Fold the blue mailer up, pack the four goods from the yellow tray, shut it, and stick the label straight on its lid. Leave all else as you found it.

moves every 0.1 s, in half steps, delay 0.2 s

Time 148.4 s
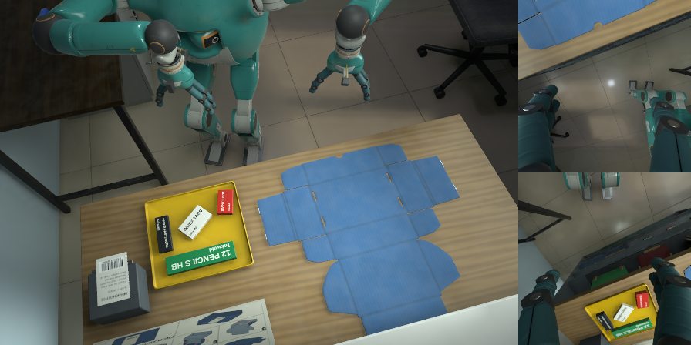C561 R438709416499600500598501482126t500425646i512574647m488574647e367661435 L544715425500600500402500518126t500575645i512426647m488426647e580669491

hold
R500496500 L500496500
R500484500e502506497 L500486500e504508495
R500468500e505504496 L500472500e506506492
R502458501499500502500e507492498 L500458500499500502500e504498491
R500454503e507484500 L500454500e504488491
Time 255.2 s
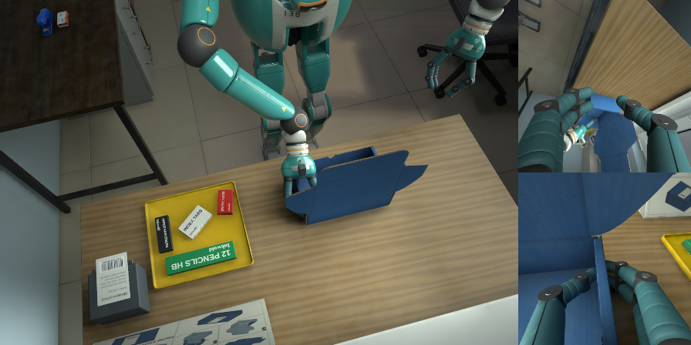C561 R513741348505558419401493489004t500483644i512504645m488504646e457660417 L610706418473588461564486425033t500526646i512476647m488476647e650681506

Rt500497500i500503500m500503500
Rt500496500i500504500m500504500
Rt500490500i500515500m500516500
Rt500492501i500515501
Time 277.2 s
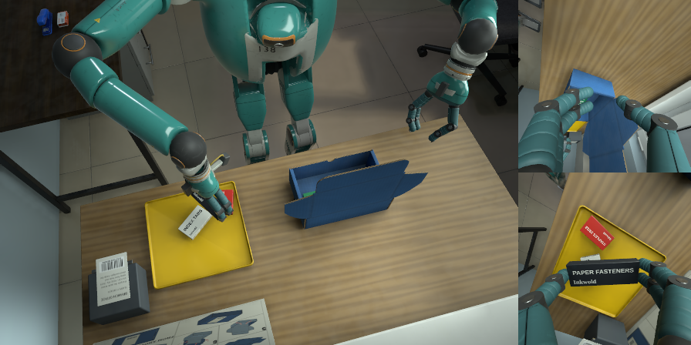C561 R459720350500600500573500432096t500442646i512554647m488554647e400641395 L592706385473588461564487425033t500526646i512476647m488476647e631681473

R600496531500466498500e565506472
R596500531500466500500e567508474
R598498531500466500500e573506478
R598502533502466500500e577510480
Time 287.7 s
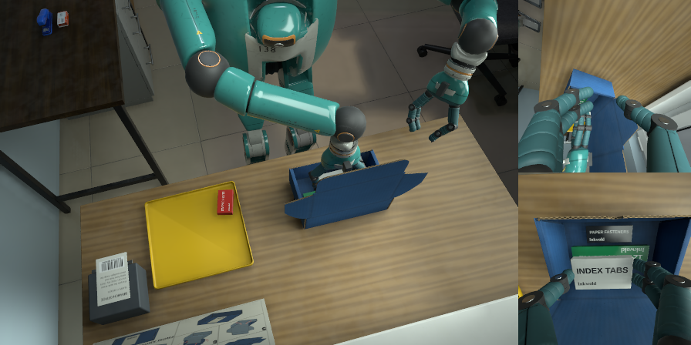C561 R537724363500600500597500523080t500448645i512545646m488545646e468651387 L592706385473588461564487425033t500526646i512476647m488476647e631681473

R498550498
R500538500
R500526500
R500520500
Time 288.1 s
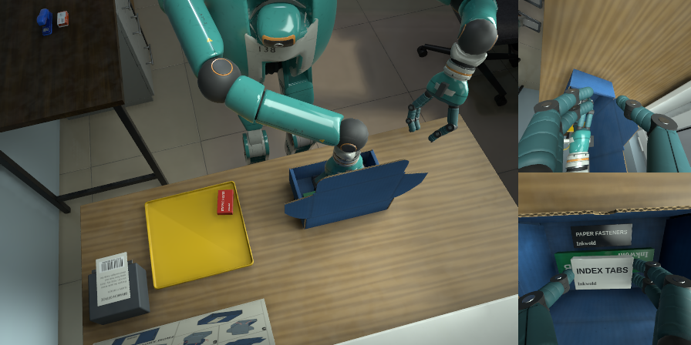C561 R538736363500600500598500521080t500448645i512545646m488545646e471658389 L592707385473588462564487425033t500526646i512476647m488476647e631681473

R498518500t500508500i500494500m500494500
Rt500503500i500498500m500498500
Rt500499500i500501500m500501500
Rt500498500i500502500m500502500
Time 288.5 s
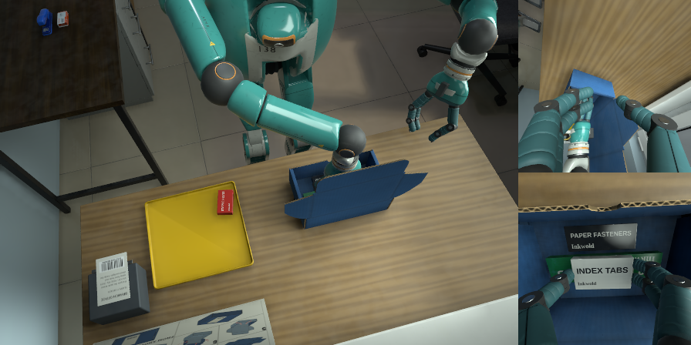C561 R538741363500600500598500521080t500448645i512545646m488545646e471662390 L592707385473588462564487425033t500526646i512476647m488476647e631681473

Rt500497500i500503500m500503500
Rt500496500i500504500m500504500
Rt500495500i500507500m500508500
Rt500498500
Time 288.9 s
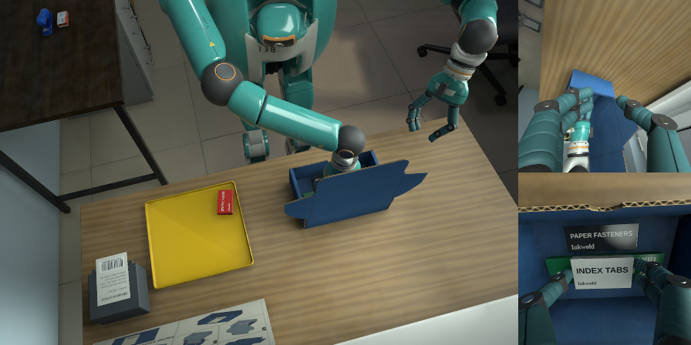C561 R538741363500600500598500522085t500445645i512548646m488547647e471661390 L592707385473588462564487425033t500526646i512476647m488476647e631681473

Rt500501500
hold
R500490500
R500466500
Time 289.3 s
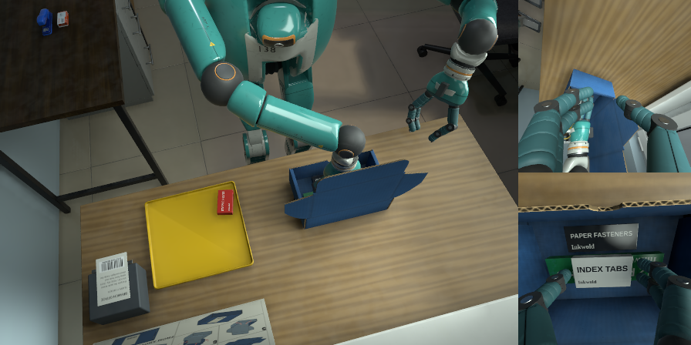C561 R538741363500600500598500522094t500443645i512554646m488554647e471661390 L592707385473588462564487425033t500526646i512476647m488476647e631681473

R500448500
R500442500e496460492
R492440500502512502500t500507500i500495500m500495500e487456491
R472434496502538500500
